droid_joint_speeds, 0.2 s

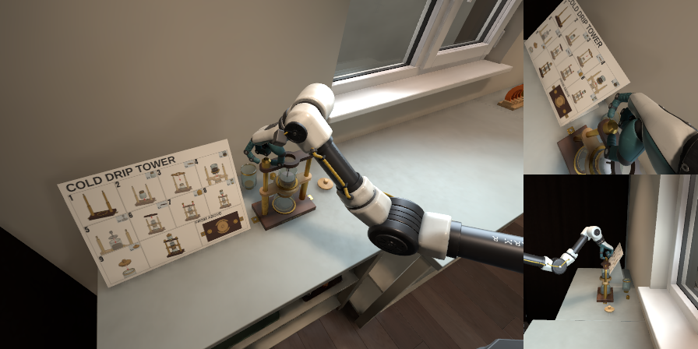R joints 67 19 74 6 -99 7, 649 -406 239, -2 -1 -100, 95 -31 -1, 14, tips 10 26 107, 26 67 108, 6 45 70, -10 42 62, -22 41 56. Torso joints 260. Base. Camera 535 63 662, 19 -70 -69, -96 -27 1

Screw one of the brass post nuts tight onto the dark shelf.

[0.00, 0.00, 0.00, 0.00, 0.00, 0.00, 0.92, -0.005, 0.018, 0.000, -0.002, -0.020, 0.000, 0.000, 0.000, 0.000, 0.000, 0.000, 0.000, 0.000, 0.000, 0.000, 0.000, 0.000, 0.000, 0.00]
